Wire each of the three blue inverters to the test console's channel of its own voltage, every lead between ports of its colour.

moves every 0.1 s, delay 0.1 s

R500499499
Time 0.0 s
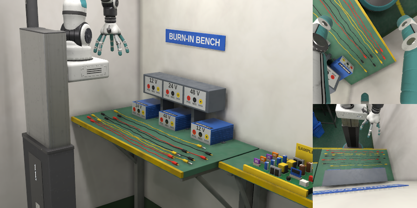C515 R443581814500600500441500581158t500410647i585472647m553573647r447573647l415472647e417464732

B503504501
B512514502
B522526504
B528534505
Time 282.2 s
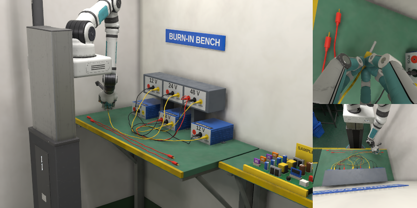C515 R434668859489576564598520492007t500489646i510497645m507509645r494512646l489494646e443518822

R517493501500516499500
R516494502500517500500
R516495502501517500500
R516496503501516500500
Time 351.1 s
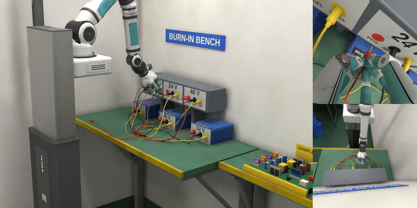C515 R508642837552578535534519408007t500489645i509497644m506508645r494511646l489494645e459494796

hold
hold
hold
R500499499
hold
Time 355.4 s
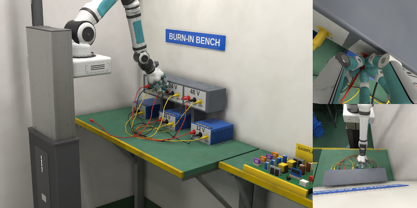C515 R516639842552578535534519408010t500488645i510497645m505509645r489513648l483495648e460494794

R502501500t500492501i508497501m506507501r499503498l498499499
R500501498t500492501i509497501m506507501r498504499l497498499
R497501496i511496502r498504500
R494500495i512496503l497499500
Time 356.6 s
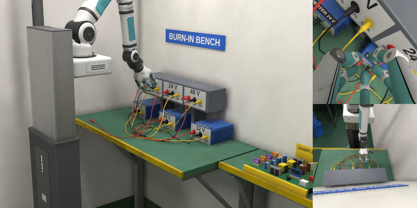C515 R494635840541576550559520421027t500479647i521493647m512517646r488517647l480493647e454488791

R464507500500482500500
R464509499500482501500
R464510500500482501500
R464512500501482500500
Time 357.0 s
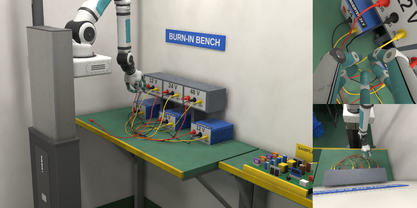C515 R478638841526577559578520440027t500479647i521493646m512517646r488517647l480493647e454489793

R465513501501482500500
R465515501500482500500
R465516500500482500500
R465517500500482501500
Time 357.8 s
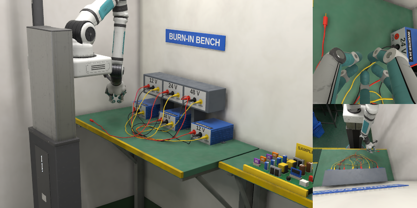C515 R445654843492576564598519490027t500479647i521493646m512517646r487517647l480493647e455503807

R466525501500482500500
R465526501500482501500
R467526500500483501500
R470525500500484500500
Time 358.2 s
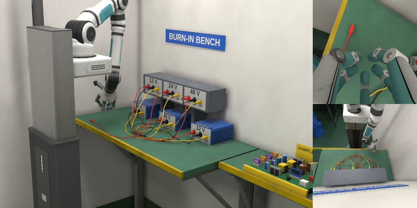C515 R429666844474577559597520517027t500479647i521493646m512517646r488517647l480493647e452515816

R475521500500487500500
R482515500500491500500
R489509499500494500500
hold
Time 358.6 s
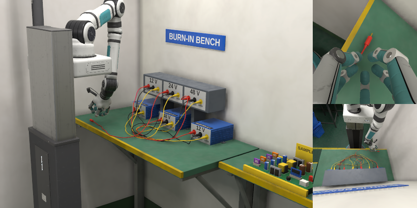C515 R419674844465577553592519534027t500479647i521493646m512517646r488517647l480493647e447525823

hold
hold
hold
R497500505
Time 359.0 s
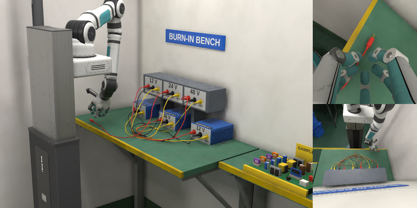C515 R419675844464577553592519535027t500479647i521493646m512517646r488517647l480493647e447526823

R493502512
R490504517
R489507520
R488513521
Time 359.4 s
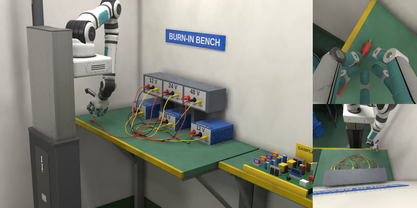C515 R416676850464577553592519535027t500479647i521493646m512517646r488517647l480493647e443527825

R488517520
R492519514
R495518508501501500500
R498515503
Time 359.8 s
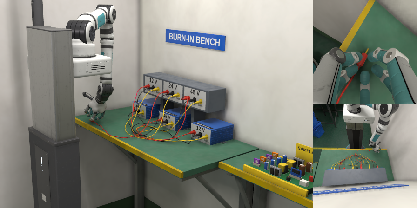C515 R411685858464577553592520534027t500479647i521493646m512517646r488517647l480493647e436534829

R499510500t500502500i499500500m500499500r501499500l501501500
R500505498500500500500t500505500i495502500m498496500r503496500l505502500
R501502497t500505500i492503500m496493500r504493500
R501502498t500505500i495502500m497496500r501496501l503502501
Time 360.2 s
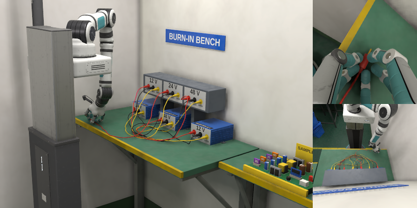C515 R411688859464577553592519534021t500482647i518494647m511515646r491515646l484494646e435539830

R501502498t500505500i495502500m497496500r498500501l499501501
Rt500502500i499500500m499499500r499499500l499502501
Rt500503498i495501497m497496497r501495498l503504498
R500498498t500504497i493502496m496495496r502493497l505504497
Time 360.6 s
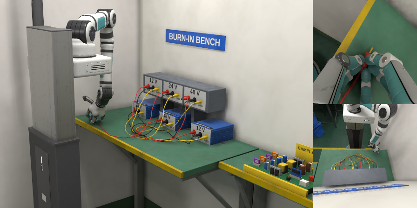C515 R411689858464577553592519534012t500486647i513496647m508511647r494513646l488493646e436539830

R500494498t500505497i493502496m495494496r503492496l506505496
R500488499t500502499i497501499m498498499r501495498l503503498
R500484499t500504498i495502497m496495497r503493496l506504497
R500483498
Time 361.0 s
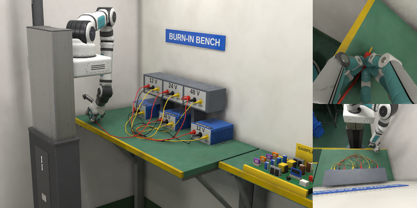C515 R411686858464577553592519534009t500488646i510496645m507509645r494512646l488494645e436537830

R500484499i495502497
R500490499r503493497l505504497
R500496498
hold
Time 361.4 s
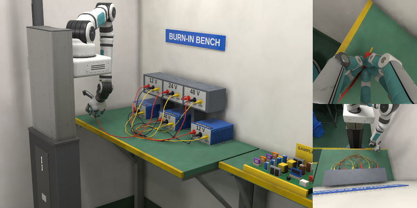C515 R411681858464577553592519534008t500488645i510496645m507508645r494512646l489494645e435531829

hold
R501493500500504500500t500504498i494502497m496495497r503491495l507504496
R502486500500508500500t500505497i493503496m495494496r504490494l508505495
R505483501500511500500
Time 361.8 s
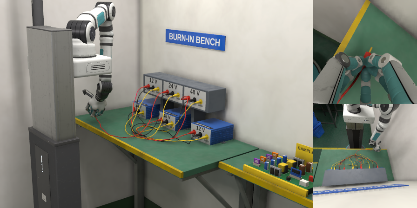C515 R412679859466577555593520530008t500488645i510496645m506508645r494511646l489494645e435530828

R508484503500514500500i493503496
R511486506501516500500
R513489508501516500500
R515492508500516500500
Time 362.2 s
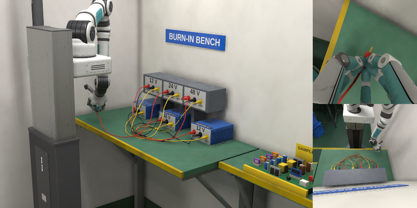C515 R416673861479576561598520509007t500488645i509496645m506508645r495511646l489494645e431524827

R516493510500516500500
R517494510500516500500
R517496510501516500500
R518498511501515500500
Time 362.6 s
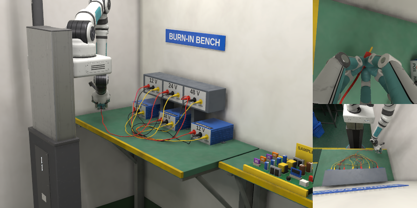C515 R424670866494576564597520485007t500488645i509496645m506508645r495511646l489494645e429521827

R518499512500515499500
R518499512500516499500
R518499511500516500500
R518500510500516500500
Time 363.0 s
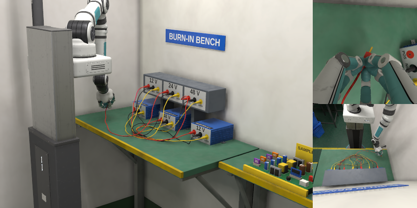C515 R433670872509576564591520463007t500488645i509496645m506508645r495511646l489494645e427521827

R518501511501516500500
R517501511501516499500
R517501511500516499500
R516502510500516500500
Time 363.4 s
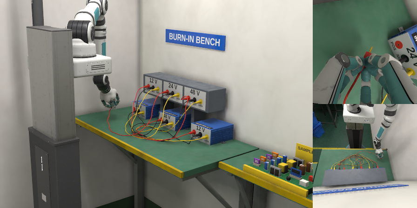C515 R441671877525576560579520442007t500488645i509496645m506508645r495511646l489494645e425522828

R516502509500516500500
R516502509500516500500
R515503509500515500500
R515504509500515499500
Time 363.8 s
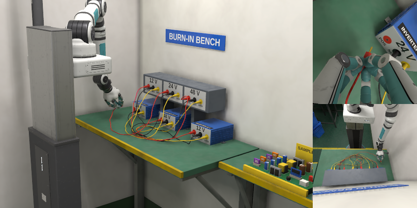C515 R449673882538576553562521425007t500488645i509496645m506508645r495511646l489494645e423524829

R515505509500516499500
R516508509500516500500
R516510510500514500500
R515512509500510500500
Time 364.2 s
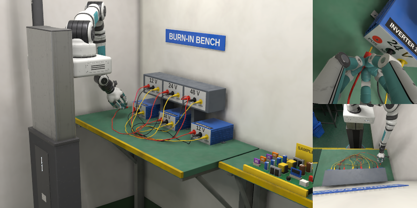C515 R456676886550576542543520412007t500488645i509496645m506508645r495511646l489494645e423530830

R512512507500506500500
R506507502
R501501499
hold
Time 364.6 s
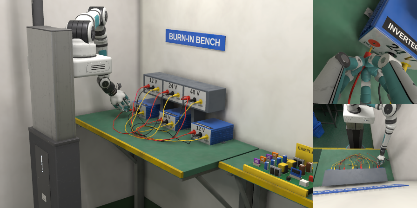C515 R461681889553576538536520409007t500488645i509496645m506508645r495511646l489494645e424536832

hold
hold
hold
R502498501501501499500
R503498502
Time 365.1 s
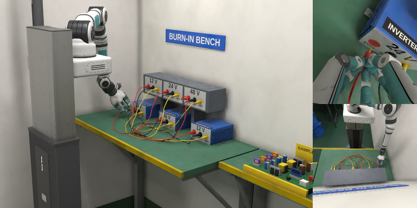C515 R461681889553576538536520409007t500488645i509496645m506508645r495511646l489494645e424536832

R504499502501501499500
R505499502
R506499502
R506499503
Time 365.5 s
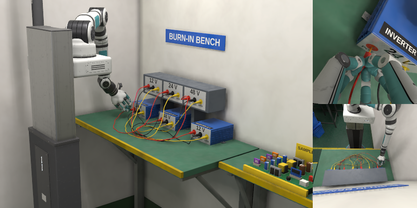C515 R463680890554575538535521409007t500488645i509496645m506508645r495511646l489494645e425537832

R507498503
R507498504
R506497504
R506496504t500503499i496502498m497496498r503493497l505504497
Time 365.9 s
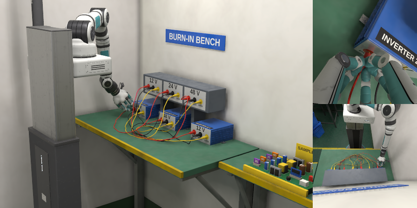C515 R465680892554575538535521409007t500489645i509496644m506508645r494511646l489494645e426538832

R506496504r503493496
R507495504
R508495505
R509495506m498496497
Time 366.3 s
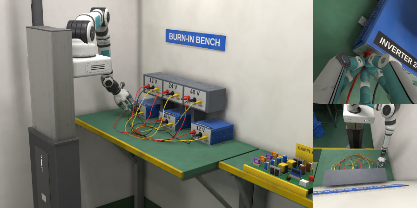C515 R466680893554576537535520409008t500489645i510497645m505508645r491512647l485496647e427538831

R509496506
Rt500500499i499500499m501499499r505494496l507501497
Rm502499500
hold
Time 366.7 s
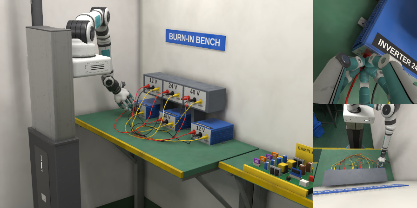C515 R467679893553576537535520409010t500488645i510497645m504509644r488513648l482496647e428537831

Rt500501500
R505499503t500499500i501500500m503501500r505496497l507500497
R503500502t500494501i506498501m506505501r502500498l502499498
R501501500t500492501i509497502m507508502r500503499l499498499
R499502498t500493501i509497502m506507502r499503499l498498499
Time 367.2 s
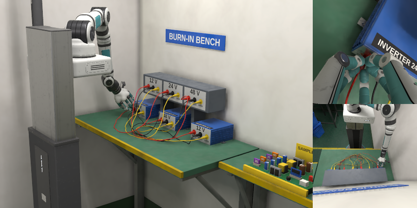C515 R467679893553576537535520409014t500486645i511496645m506510645r488514647l482496647e428537831

R496501496i511496503r499503500l497498500
R493499494i510497503l498499500
R490493491t500496500i512496502m503503500r498504500l496499500
R486486488t500493500i509497500m504506500r496506500l494498500
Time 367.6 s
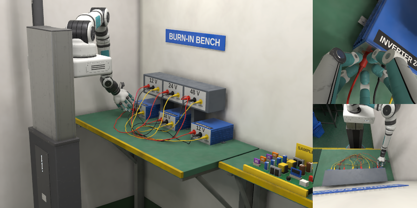C515 R465680892554575538535521409026t500479646i520493646m512517647r488517647l480493646e426537832

R481477486t500490500i508498500m506508500r494508500l491497500
R477470482t500491500i506498499m506508500r494507500l491497500
R475465481i504499500r496505500
R475463480i502499500
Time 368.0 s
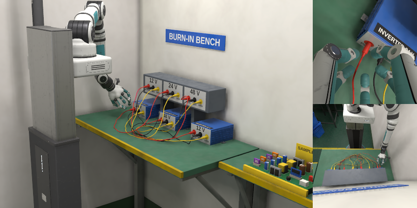C515 R457671886554575538535521409044t500470646i530490647m517524646r483524646l472491646e421527830

R476462480
R476461481
R478463483
R481468485
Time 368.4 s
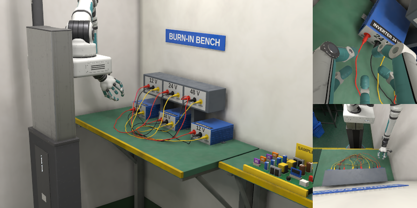C515 R446654878554575538535521409050t500467646i531490647m520527646r481527646l469490646e413510823

R486475488
R490483492
R495491495
hold
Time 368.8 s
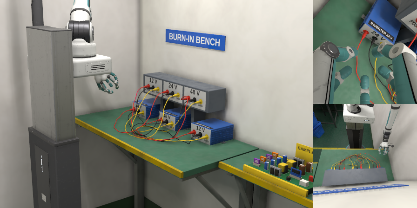C515 R439643873554575538535521409051t500467646i531490647m520527646r481527646l469490646e408499816

hold
hold
hold
hold
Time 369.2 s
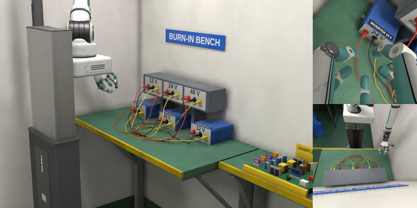C515 R439642873554575538535521409051t500467646i531490647m520527646r481527646l469490646e408499816

hold
hold
hold
hold
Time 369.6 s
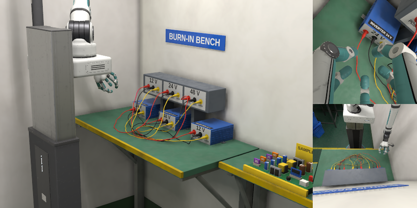C515 R439642873554575538535521409051t500467646i531490647m520527646r481527646l469490646e408499816

done
